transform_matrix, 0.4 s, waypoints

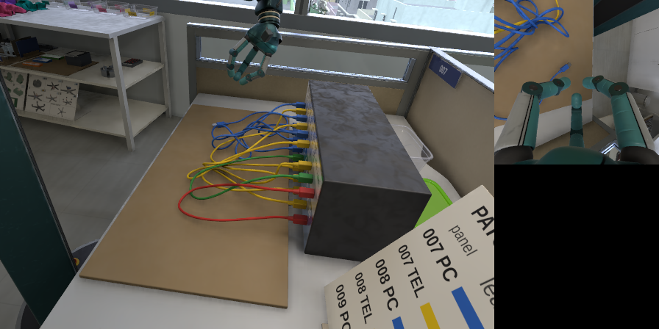R 455 -2 157, -58 10 -81, -26 92 29, 24, tips 0 -20 152, 17 10 152, -18 10 152. Base. Camera -40 -687 442, 52 64 -57, 81 -59 7
matrix: -0.774 -0.258 -0.578 0.455 -0.378 0.921 0.095 -0.002 0.508 0.292 -0.810 0.157; gripper: 0.024; thumb: 0.000 -0.020 0.152; index: 0.017 0.010 0.152; middle: -0.018 0.010 0.152
base: 0.000 0.000 0.000

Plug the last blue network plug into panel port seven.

matrix: -0.778 -0.248 -0.578 0.447 -0.370 0.923 0.102 -0.002 0.508 0.293 -0.810 0.080; thumb: 0.000 -0.020 0.153; index: 0.018 0.010 0.152
